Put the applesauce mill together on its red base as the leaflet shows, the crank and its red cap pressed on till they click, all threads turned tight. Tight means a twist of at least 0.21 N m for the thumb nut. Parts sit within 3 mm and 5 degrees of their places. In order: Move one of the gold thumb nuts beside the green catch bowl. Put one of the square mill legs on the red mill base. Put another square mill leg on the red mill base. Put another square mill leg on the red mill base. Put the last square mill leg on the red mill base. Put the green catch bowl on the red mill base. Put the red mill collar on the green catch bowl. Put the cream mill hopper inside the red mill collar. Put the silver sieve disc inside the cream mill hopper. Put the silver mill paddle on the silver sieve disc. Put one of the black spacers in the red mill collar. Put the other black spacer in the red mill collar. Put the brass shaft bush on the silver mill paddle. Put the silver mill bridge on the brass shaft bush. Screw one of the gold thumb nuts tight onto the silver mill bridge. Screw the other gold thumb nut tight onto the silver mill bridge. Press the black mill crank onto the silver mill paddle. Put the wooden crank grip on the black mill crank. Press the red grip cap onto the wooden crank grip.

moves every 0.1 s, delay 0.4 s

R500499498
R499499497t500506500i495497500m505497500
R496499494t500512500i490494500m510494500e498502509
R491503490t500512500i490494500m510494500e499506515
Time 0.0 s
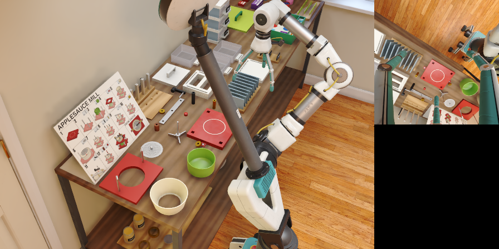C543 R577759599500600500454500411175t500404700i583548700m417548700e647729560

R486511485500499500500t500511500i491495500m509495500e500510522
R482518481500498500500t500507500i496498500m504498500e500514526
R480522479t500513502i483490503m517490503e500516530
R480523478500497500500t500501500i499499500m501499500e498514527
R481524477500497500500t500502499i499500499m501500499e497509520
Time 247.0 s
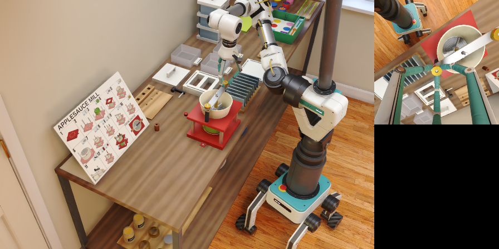C543 R545778614498600501401498512023t500482699i516508699m486510699e589724690

R501500500499581499500e496506502
R501500500500581499500e499503501
R501500500500580500500e500503501
R501500500500580500500e499503502
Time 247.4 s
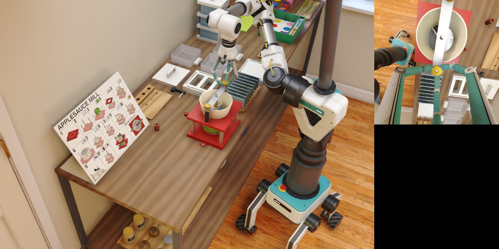C543 R545778614499600501444499583022t500482699i516508699m486509699e590722689

R501500500500581500500e498505503
R501500500500581500500e500502501
R501500500501581500500e501501501
R502499500501581500500e500502501
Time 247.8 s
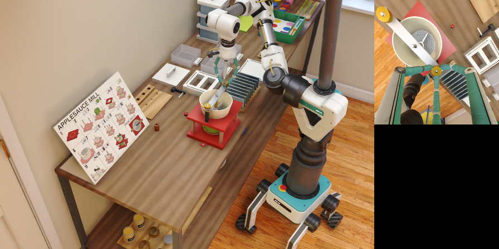C543 R545778614501600500528500596022t500482699i515508699m485509699e590723689

R502499500501581500500e500502501
R501499500500581500500e501501501
R501499500500580500500e500502501
R501500500500580500500t500508498i488496497m512492496e498503502
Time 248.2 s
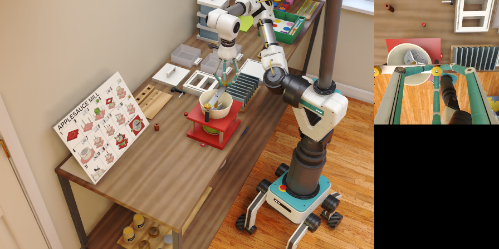C543 R545778614501600499587500550023t500482699i515509699m485509699e590723690

R501500500500580500500t500506499i491497498m509493497e495505502
R501499500500580500500i490496497e498502500
R502499499500580500500t500507498i488495496m511491496e506495497
R502500499500576500500t500508497i487494495m512490495e507493496
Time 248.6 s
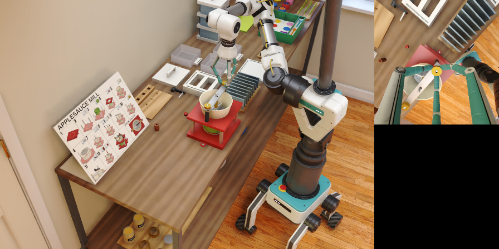C543 R545778614500600499589500455023t500482699i515509699m485509699e591723690

R502500499500556500500t500509497i485493495m513490495e505495498
R501499500500533500500t500508498i488495497m511492496
Rt500507499i491497498m509493497
R501499500t500507498i490496497m510493496
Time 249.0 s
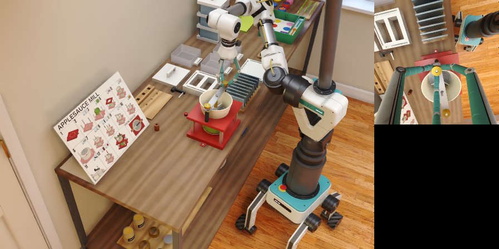C543 R545778614500600499523500403023t500482699i516509699m485509699e591723690

Ri490496497m509493497
hold
Rt500505499i492497498m507495498
R501500500500498500500t500502499i497499499m502498499
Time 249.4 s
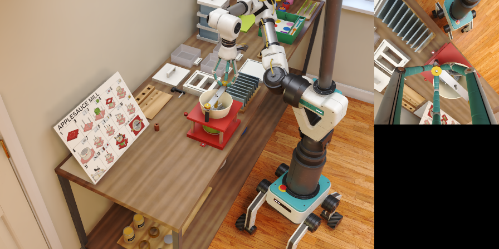C543 R545778614499600500475500403023t500481699i515509699m485509699e593721689

R501500500500493500500t500499500i501500500m499500500
R501500500500473500500t500499500i501501500m499500500e478523508
R501499500500450500500t500498500i502501500m499501500e466534510
R501499500500433500500t500497500i502501500m498501500e466533509
R501498500500425500500t500499500m499502500e478521505
